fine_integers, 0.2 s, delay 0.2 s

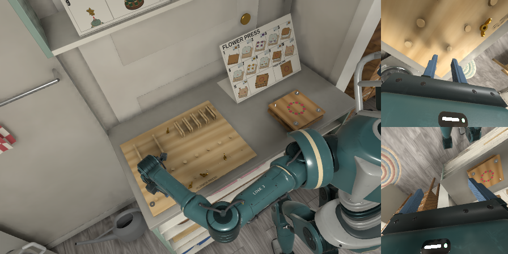R 286 -205 321, 0 0 -100, 0 100 0, 110. L 136 695 54, 1 -1 -100, -66 -75 0, 34. Base. Camera -301 538 980, 62 0 -79, -15 -98 -12
28649,-20544,32079,-9,-31412,-16,11000,13601,69501,5441,29341,-11100,238,3365,0,0,0

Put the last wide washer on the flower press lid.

28643,-20526,32146,-9,-31416,1,11000,11297,74696,4042,29302,-11405,173,3365,-13,11,0
